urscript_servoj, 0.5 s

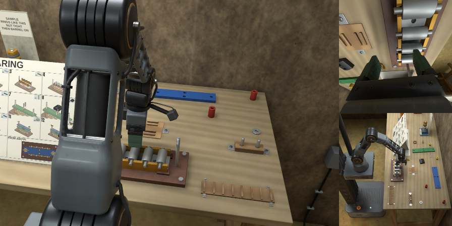R joints 0 25 115 6 41 -101, 469 16 937, -1 7 -100, -99 -12 0, 78. Torso joints 526. Base. Camera -189 -148 1522, 80 8 -60, 13 -99 3
servoj([-0.0042, 0.4393, 1.9994, 0.1123, 0.7185, -1.7681])
rq_move(44)
set_torso([0.526])
set_base([0.000, 0.000, 0.0000])

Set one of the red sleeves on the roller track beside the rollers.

servoj([0.0874, 0.5999, 1.6749, -0.1607, 0.8187, -1.9068])
rq_move(129)
set_base([0.000, 0.000, -0.0004])
